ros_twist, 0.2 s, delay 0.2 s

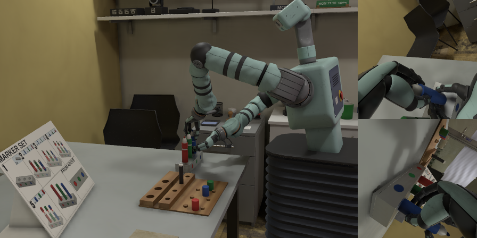R 529 49 67, 91 22 -34, -24 97 0, 20, tips 13 22 105, 20 54 105, 6 55 105. L 540 49 116, 0 1 -100, -95 31 1, 19, tips 13 -21 104, 20 -52 105, 5 -52 105. Base. Camera -231 1541 610, 48 -85 -24, -88 -48 -3

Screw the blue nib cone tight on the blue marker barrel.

right_twist: {linear: {x: -0.001, y: 0.002, z: 0.000}, angular: {x: 0.00, y: 0.00, z: 0.00}}
right_gripper: {position: 0.005}
right_thumb: {thumb_x: 0.000, thumb_y: 0.000, thumb_z: 0.000}
right_index: {index_x: 0.000, index_y: 0.000, index_z: 0.000}
right_middle: {middle_x: 0.000, middle_y: 0.000, middle_z: 0.000}
left_twist: {linear: {x: -0.003, y: -0.006, z: 0.000}, angular: {x: -0.01, y: 0.01, z: -2.04}}
left_gripper: {position: 0.004}
left_thumb: {thumb_x: 0.000, thumb_y: 0.000, thumb_z: 0.000}
left_index: {index_x: 0.000, index_y: 0.000, index_z: 0.000}
left_middle: {middle_x: 0.000, middle_y: 0.000, middle_z: 0.000}
cmd_vel: {linear: {x: 0.000, y: 0.000}, angular: {z: 0.00}}
